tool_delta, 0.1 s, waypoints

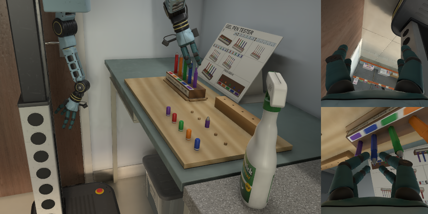R 146 264 1071, 42 91 -4, 10 0 100, 19, tips 19 -18 131, 19 18 131, -19 18 132, -19 -18 131. L -499 680 1344, -51 86 -8, 55 25 -79, 112, tips 19 66 131, 19 -66 131, -19 -66 131, -19 66 131. Base. Camera 1323, 2 40 92, 100 -5 0

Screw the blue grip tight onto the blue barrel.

R501507500470500435500i500500500r500500500 L500500500500500501500r500500500 B500500500
